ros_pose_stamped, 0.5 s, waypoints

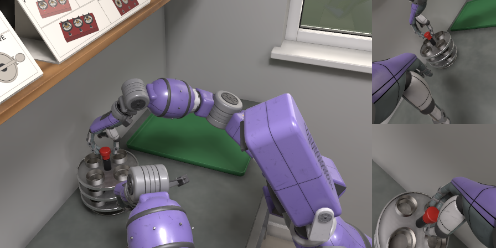R 621 -370 204, 0 0 -100, 98 -21 0, 38, tips 15 20 124, 24 73 125, 6 74 125, -10 42 62. L 506 -84 226, 0 0 -100, -51 86 -1, 65, tips 15 8 124, 15 -100 126, 6 -44 74, -10 -40 66. Base. Camera 411 592 952, -3 -82 -57, -100 4 0
right_pose: {position: {x: 0.6213, y: -0.3702, z: 0.2037}, orientation: {x: -0.776, y: -0.630, z: 0.002, w: 0.000}}
right_gripper: {position: 0.0380}
right_thumb: {thumb_x: 0.0152, thumb_y: 0.0205, thumb_z: 0.1241}
right_index: {index_x: 0.0242, index_y: 0.0734, index_z: 0.1252}
right_middle: {middle_x: 0.0064, middle_y: 0.0736, middle_z: 0.1249}
right_ring: {ring_x: -0.0104, ring_y: 0.0418, ring_z: 0.0616}
left_pose: {position: {x: 0.5059, y: -0.0839, z: 0.2264}, orientation: {x: -0.262, y: 0.965, z: -0.003, w: 0.001}}
left_gripper: {position: 0.0651}
left_thumb: {thumb_x: 0.0147, thumb_y: 0.0083, thumb_z: 0.1242}
left_index: {index_x: 0.0152, index_y: -0.1001, index_z: 0.1255}
left_middle: {middle_x: 0.0060, middle_y: -0.0436, middle_z: 0.0743}
left_ring: {ring_x: -0.0101, ring_y: -0.0402, ring_z: 0.0662}
base: {forward: 0.0000, left: 0.0000, turn_left: 0.000}

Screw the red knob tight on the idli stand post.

right_pose: {position: {x: 0.6218, y: -0.3712, z: 0.2051}, orientation: {x: -0.477, y: -0.879, z: -0.001, w: 0.000}}
right_gripper: {position: 0.0294}
right_thumb: {thumb_x: 0.0153, thumb_y: 0.0270, thumb_z: 0.1238}
right_index: {index_x: 0.0232, index_y: 0.0684, index_z: 0.1252}
right_middle: {middle_x: 0.0064, middle_y: 0.0705, middle_z: 0.1249}
right_ring: {ring_x: -0.0104, ring_y: 0.0403, ring_z: 0.0656}
left_pose: {position: {x: 0.5062, y: -0.0838, z: 0.2263}, orientation: {x: -0.262, y: 0.965, z: -0.002, w: 0.001}}
left_gripper: {position: 0.0652}
left_thumb: {thumb_x: 0.0146, thumb_y: 0.0085, thumb_z: 0.1245}
left_index: {index_x: 0.0151, index_y: -0.1020, index_z: 0.1255}
left_middle: {middle_x: 0.0060, middle_y: -0.0436, middle_z: 0.0744}
left_ring: {ring_x: -0.0101, ring_y: -0.0402, ring_z: 0.0663}
